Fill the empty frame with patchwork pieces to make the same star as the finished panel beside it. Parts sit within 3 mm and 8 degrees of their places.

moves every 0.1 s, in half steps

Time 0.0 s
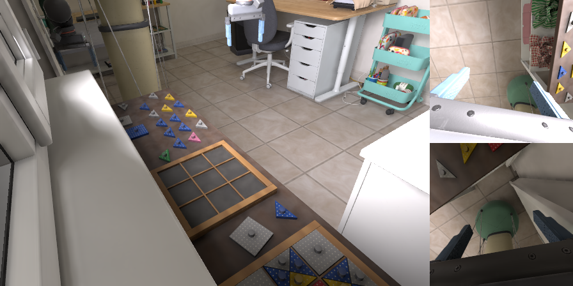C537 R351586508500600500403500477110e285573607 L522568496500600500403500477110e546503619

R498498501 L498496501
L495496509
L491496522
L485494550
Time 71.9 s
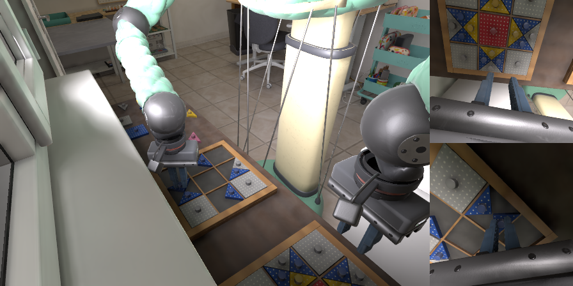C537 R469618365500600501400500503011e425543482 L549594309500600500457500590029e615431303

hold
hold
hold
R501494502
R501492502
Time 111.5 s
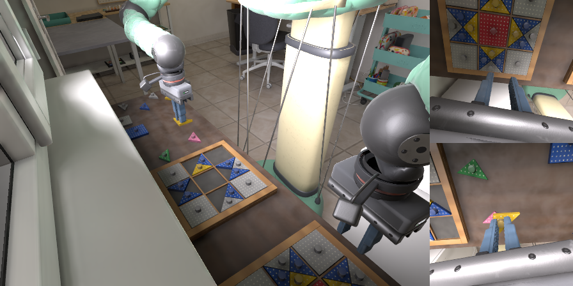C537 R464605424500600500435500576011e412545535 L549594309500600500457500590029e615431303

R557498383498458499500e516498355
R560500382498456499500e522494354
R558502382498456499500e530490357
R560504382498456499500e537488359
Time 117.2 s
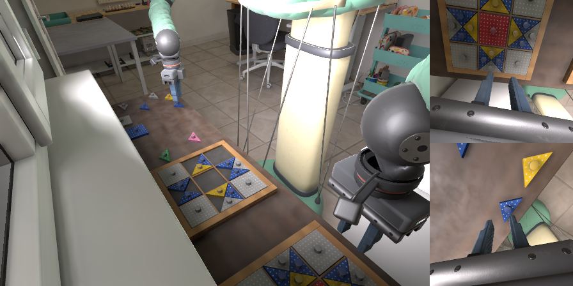C537 R453614480500600500525500597028e429539603 L549594309500600500457500590029e615431303

R488514534500514500500
R494508513500506500500
hold
hold
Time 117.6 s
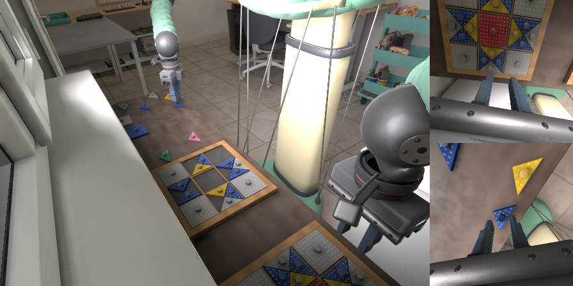C537 R451616484500600500532500595028e431538607 L549594309500600500457500590029e615432303

hold
R501506504
R501516504
R501520502
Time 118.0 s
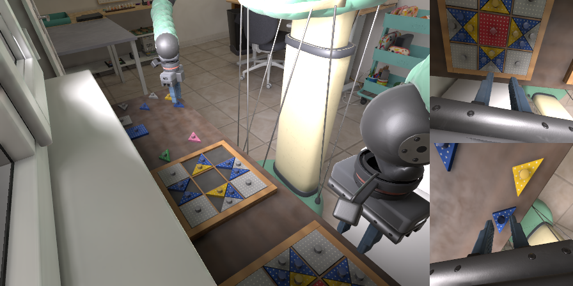C537 R451618485500600500531500595028e432538607 L549594309500600500457500590029e615431303

R502520501
R502514501
R501508502
R501502502
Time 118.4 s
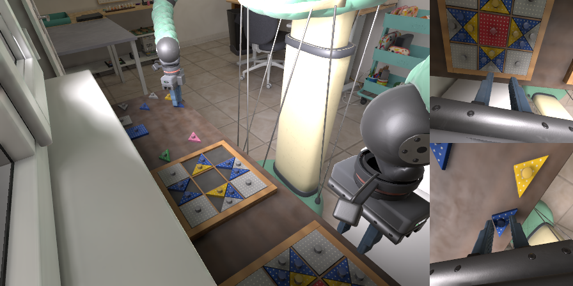C537 R451621485500600500531500595028e432539607 L549594309500600500457500590029e615431303

hold
R499498502500500500472
R499498502
hold
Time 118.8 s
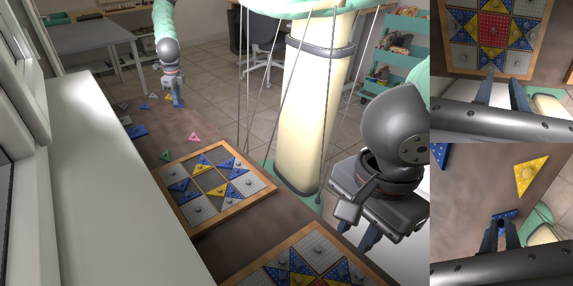C537 R451621485500600500531500595013e433539607 L549594309500600500457500590029e615431303

hold
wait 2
R501486502
R502470501
R502452492500492500500
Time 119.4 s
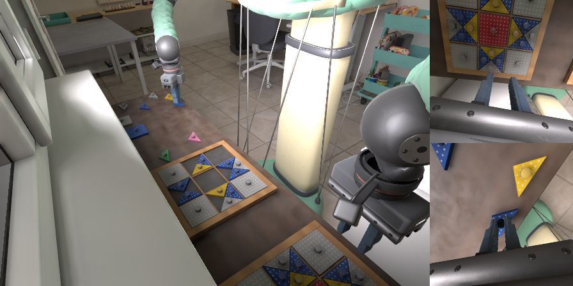C537 R451619485500600500531500595012e432539607 L549594309500600500457500590029e615431303

R506444479500480500500e472490473
R512448460500460500500e461496449
R516456440500444500500e454504424
R518470424500432500500e452512407
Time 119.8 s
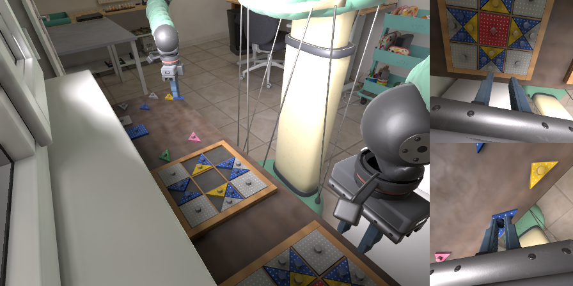C537 R453609476500600500505500600012e425538598 L549594309500600500457500590029e615432303

R520484418500426500500e453512397
R520490416500422500500e455508391
R520492418500424500500e457502391
R522492419500424500500e458498389
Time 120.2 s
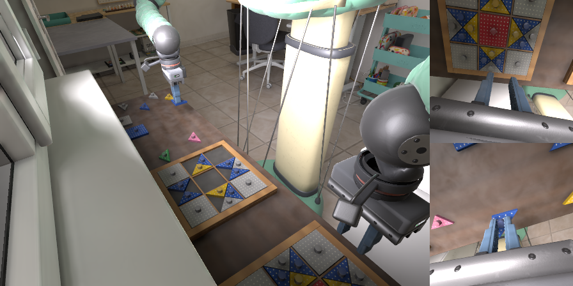C537 R456606458500600500453500588012e416539577 L549594309500600500457500590029e615431303

R522492419500424500500e461494386
R520494418500424500500e464488387
R520494416498422499500e469482385
R520496416498422499500e471478385
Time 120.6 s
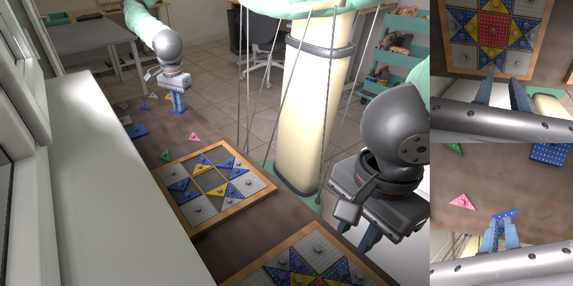C537 R461606440500600500413500549012e408537554 L549594309500600500457500590029e615431303

R520496418500424500500
R520498418500424500500
R522498417500422500500
R521500421500424500500
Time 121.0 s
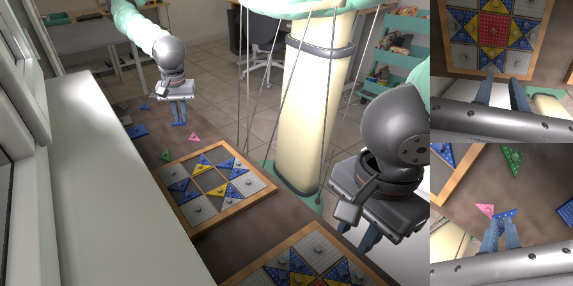C537 R465606423500600501400500495012e404532531 L549594309500600500457500590029e615431303

R520500418498424499500e494464388
R520502418498424499500e499464389
R520502416500424500500
R522506419500424500500
